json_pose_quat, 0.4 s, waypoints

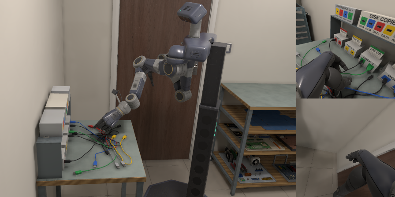R 390 -279 133, 0 0 -100, 100 0 0, 96, tips 15 -12 123, 21 106 124, 4 106 125, -13 107 122, -28 104 102. L 437 423 89, 73 3 -69, 3 -100 -1, 10, tips 15 -29 124, 15 -65 125, 6 -43 74, -10 -40 66, -22 -39 60. Base. Camera -224 1760 834, 26 -90 -36, -95 -30 8
{"right": {"position": [0.390, -0.279, 0.133], "rotation": [0.000, -0.707, -0.707, -0.001], "gripper": 0.096, "thumb": [0.015, -0.012, 0.123], "index": [0.021, 0.106, 0.124], "middle": [0.004, 0.106, 0.125], "ring": [-0.013, 0.107, 0.122], "little": [-0.028, 0.104, 0.102]}, "left": {"position": [0.437, 0.423, 0.089], "rotation": [0.009, -0.918, -0.011, -0.396], "gripper": 0.010, "thumb": [0.015, -0.029, 0.124], "index": [0.015, -0.065, 0.125], "middle": [0.006, -0.043, 0.074], "ring": [-0.010, -0.040, 0.066], "little": [-0.022, -0.039, 0.060]}, "base": [0.000, 0.000, 0.000]}

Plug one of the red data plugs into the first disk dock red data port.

{"right": {"position": [0.390, -0.280, 0.133]}, "left": {"position": [0.480, 0.324, 0.072], "rotation": [-0.034, -0.929, 0.098, -0.356], "gripper": 0.011, "index": [0.016, -0.065, 0.125], "ring": [-0.010, -0.040, 0.065]}, "base": [0.000, 0.000, -0.001]}
